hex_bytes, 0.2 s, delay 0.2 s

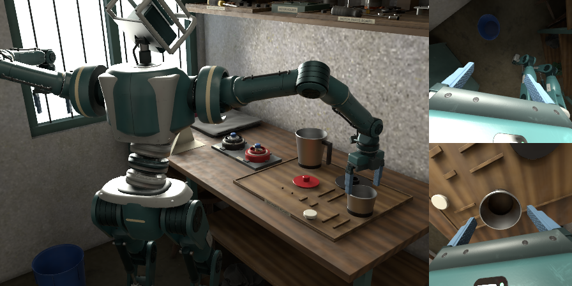R 468 674 1251, 0 100 0, 90 0 44, 110. L -644 494 1608, 0 100 -1, 100 0 -7, 110. Base. Camera 779, -1 38 93, 100 3 0

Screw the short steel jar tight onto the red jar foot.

802801867800800800000800800800800800800000800800800
